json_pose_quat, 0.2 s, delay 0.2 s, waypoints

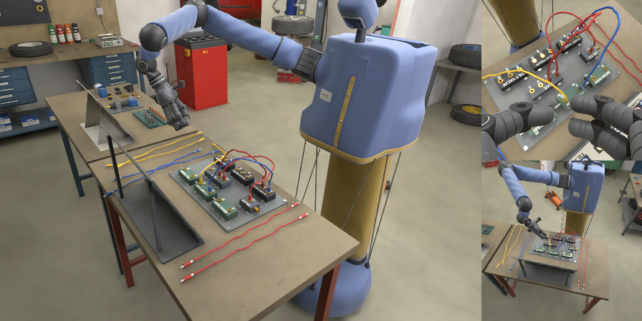R 717 -268 293, -34 37 -87, 66 75 6, 16, tips 0 -20 158, 15 18 160, -15 19 160. Base. Camera 1271 784 830, -53 -68 -51, -79 61 1
{"arm": {"position": [0.717, -0.268, 0.293], "rotation": [0.230, -0.336, -0.906, -0.117], "gripper": 0.016, "thumb": [0.000, -0.020, 0.158], "index": [0.015, 0.018, 0.160], "middle": [-0.015, 0.019, 0.160]}, "base": [0.000, 0.000, 0.000]}

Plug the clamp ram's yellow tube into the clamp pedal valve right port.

{"arm": {"position": [0.703, -0.295, 0.312], "rotation": [0.138, -0.454, -0.879, -0.051], "gripper": 0.017, "thumb": [0.000, -0.020, 0.159], "index": [0.015, 0.019, 0.160]}}
